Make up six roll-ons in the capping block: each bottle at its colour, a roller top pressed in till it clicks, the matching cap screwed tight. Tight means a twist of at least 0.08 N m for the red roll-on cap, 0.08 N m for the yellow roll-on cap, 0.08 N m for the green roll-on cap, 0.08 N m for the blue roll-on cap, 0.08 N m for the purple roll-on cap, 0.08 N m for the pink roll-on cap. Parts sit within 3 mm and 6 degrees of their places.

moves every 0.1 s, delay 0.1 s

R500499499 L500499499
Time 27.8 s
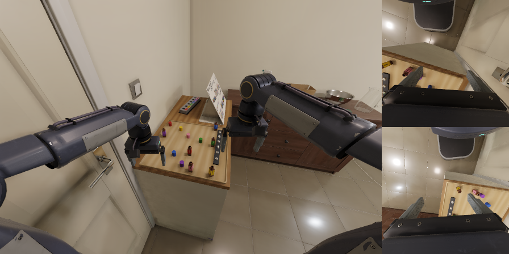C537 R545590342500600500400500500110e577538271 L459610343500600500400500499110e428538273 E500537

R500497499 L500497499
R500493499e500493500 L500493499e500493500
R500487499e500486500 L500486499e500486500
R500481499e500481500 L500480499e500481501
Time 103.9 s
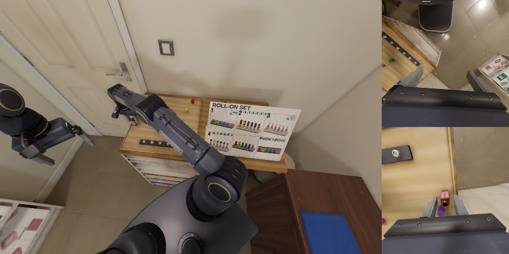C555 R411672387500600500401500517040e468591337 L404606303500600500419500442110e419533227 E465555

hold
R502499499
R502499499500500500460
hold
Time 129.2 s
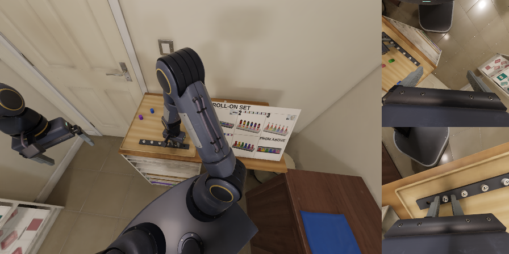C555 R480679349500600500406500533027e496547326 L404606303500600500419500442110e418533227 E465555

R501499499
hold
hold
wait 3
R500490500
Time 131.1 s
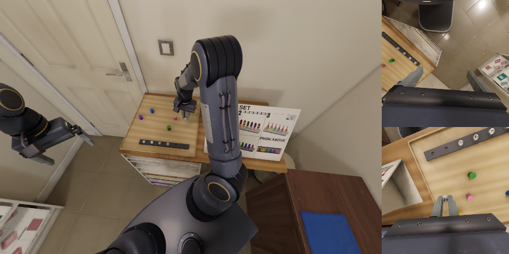C555 R495654381500600499406500533013e515541328 L404606303500600500419500442110e418533227 E465555

R534500541
R536500538
R538499535
R542499532
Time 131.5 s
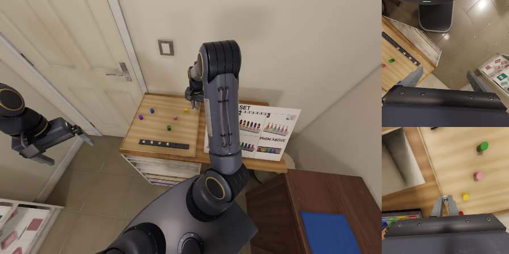C555 R510654399500600499405500532013e519547338 L404606303500600500419500442110e418533227 E465555

R544499528
R546499524
R548499519
R551500515
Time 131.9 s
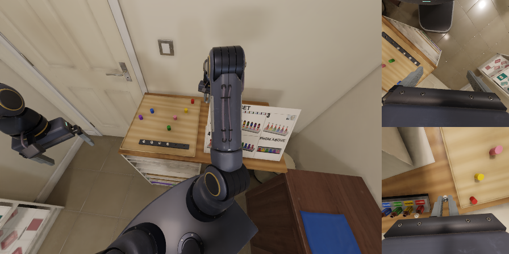C555 R529653412500600500405500532013e526554345 L404606303500600500419500442110e418533227 E465555

R552499511
R552499506
R550499502
R549500499
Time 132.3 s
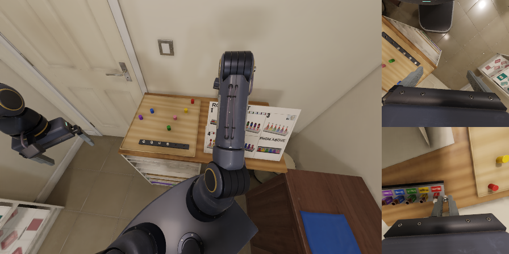C555 R551654418500600500405500532013e536559350 L404605303500600500419500442110e418533227 E465555

R542502497
R528508496
R515513497
R505512498
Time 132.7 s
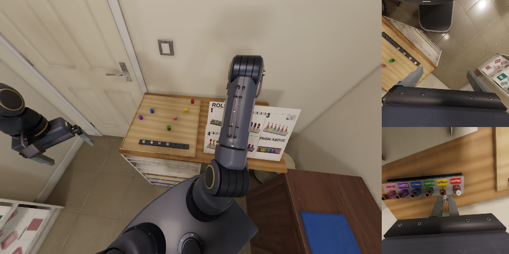C555 R568655418500600500405500532013e544563351 L404605303500600500419500442110e418533227 E465555

R501508499
R499504499
hold
hold
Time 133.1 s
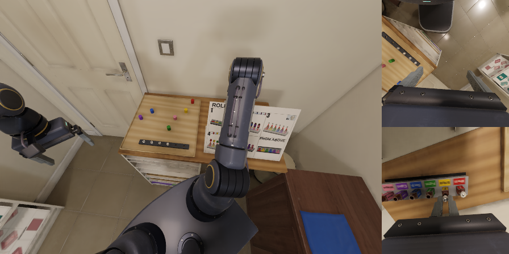C555 R570660417500600500405500532013e544565353 L404606303500600500419500442110e418533227 E465555

hold
hold
hold
R499498498
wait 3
R500500499
R500503500
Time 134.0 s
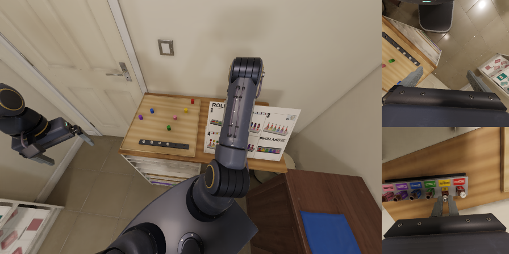C555 R570660417500600500405500532013e544564352 L404606303500600500419500442110e418533227 E465555

R500505500
R500507499
R500508499
R500508499
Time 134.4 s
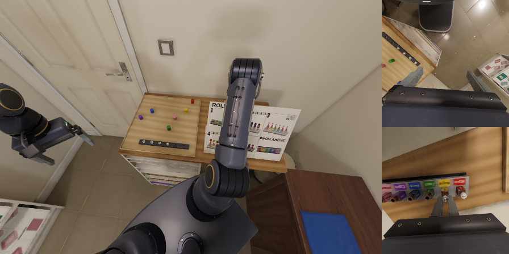C555 R570662418500600500405500532013e545566353 L404606303500600500419500442110e418533227 E465555

R500507498
R500508498
hold
hold
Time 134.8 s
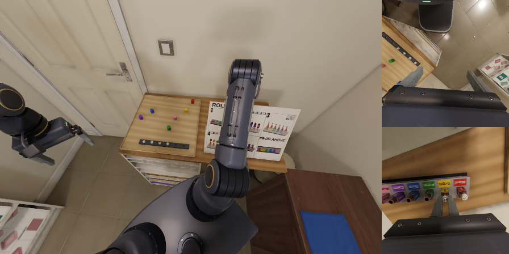C555 R570664418500600500405500532013e545567355 L404606303500600500419500442110e418533227 E465555

R500501499
R500495498
R500494498
R500495498
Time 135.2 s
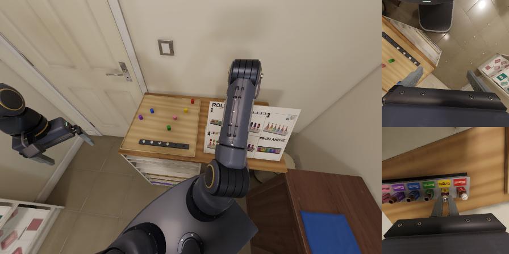C555 R570663418500600500405500532013e545566354 L404606303500600500419500442110e418533227 E465555

hold
hold
R500500499
R500502499500500500514
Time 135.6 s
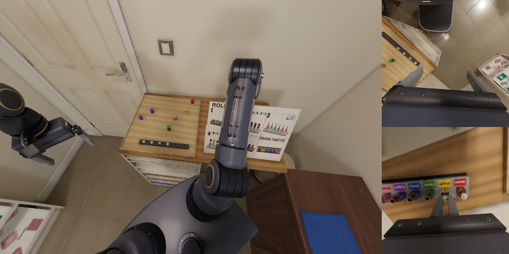C555 R570662417500600500405500532013e545566353 L404605303500600500419500442110e418533227 E465555

hold
hold
hold
hold
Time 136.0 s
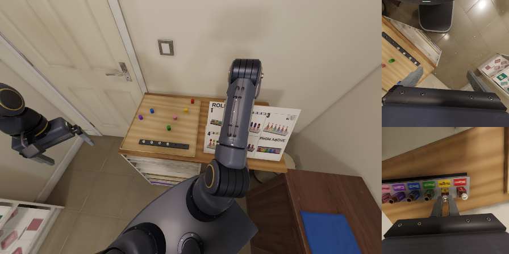C555 R570663418500600500405500532021e545566354 L404605303500600500419500442110e418533227 E465555

hold
R500498499
R499489499
R496480499
R481478500
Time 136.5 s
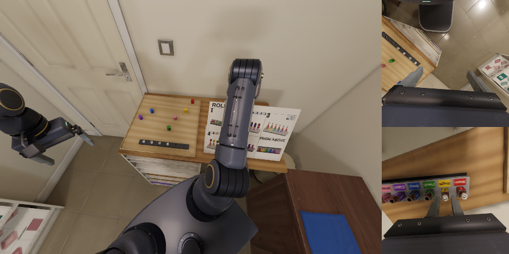C555 R570662418500600500405500532027e545566353 L404606303500600500419500442110e418533227 E465555

R464483501e479489496
R452490501
R447496498
R446498493
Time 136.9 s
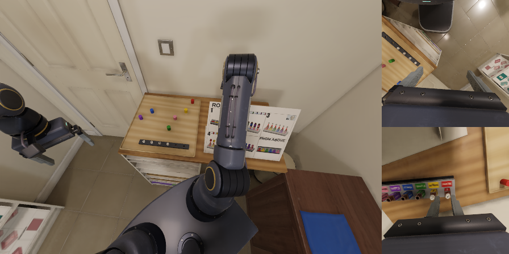C555 R556655418500600500405500532027e537561351 L404606303500600500419500442110e418533227 E465555

R448498488
R448499484
R450500479
R452499474
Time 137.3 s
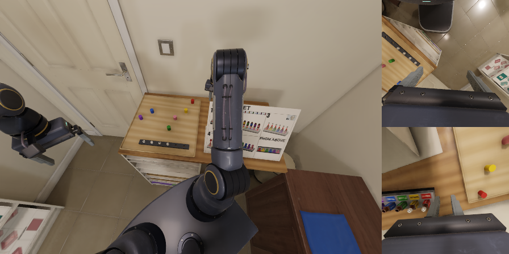C555 R533655414500600500405500532027e527555347 L404606303500600500419500442110e418533227 E465555

R454498471
R456499467
R459499464
R461499462
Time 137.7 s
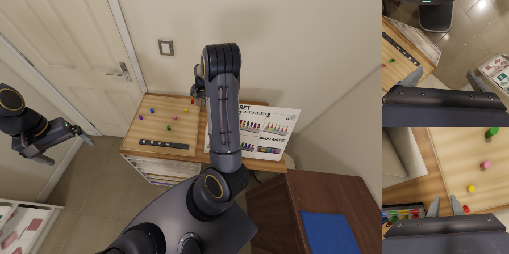C555 R515655404500600500405500532027e520549339 L404606303500600500419500442110e418533227 E465555

R463499461
R464499459
R466499458500501500500
R465499457
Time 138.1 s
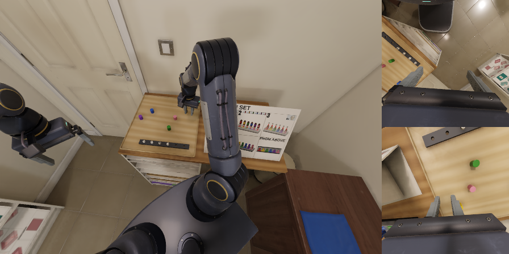C555 R497655385500600500405500532027e515543330 L404606303500600500419500442110e418533227 E465555

R466499457
R467500457
R468502458
R468510459
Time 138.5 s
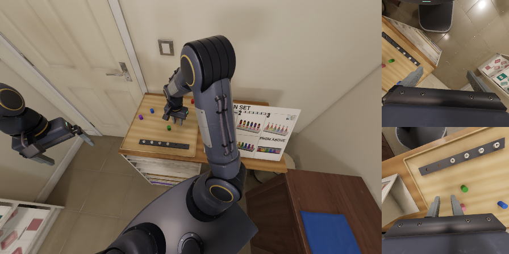C555 R482655367500600501406500533027e509538321 L404606303500600500419500442110e418533227 E465555

R471518463
R479527474
R487532484
R495529493
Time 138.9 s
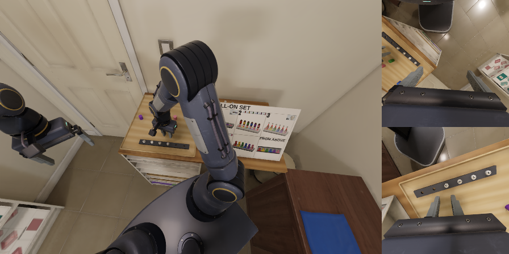C555 R469662352500600501406500533027e499540316 L404606303500600500419500442110e418533227 E465555

R499521497
R500514499
R500507499
R500502500
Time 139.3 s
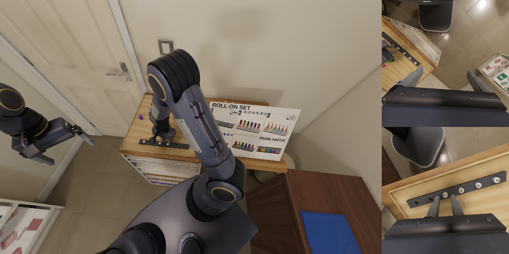C555 R468672350500600500406500533027e492545320 L404606303500600500419500442110e418533227 E465555

R501500500
hold
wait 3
R502500500
hold
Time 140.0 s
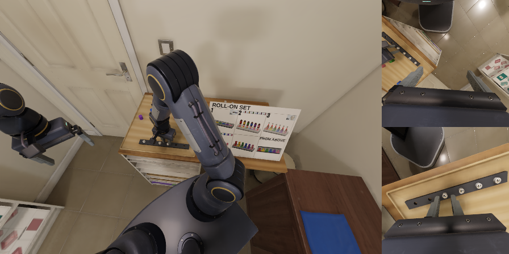C555 R467673350500600500406500533027e492546321 L404606303500600500419500442110e418533227 E465555

hold
hold
R501505500
R502510500
R502511500
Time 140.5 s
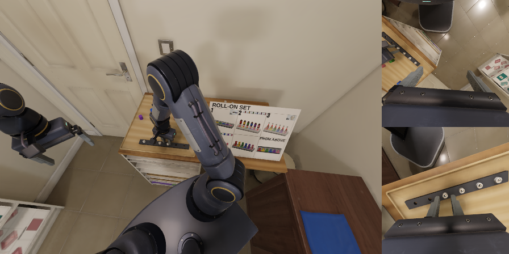C555 R468674350500600500406500533027e491547322 L404606303500600500419500442110e418533227 E465555

R501510499
R500507499
R500503500
hold
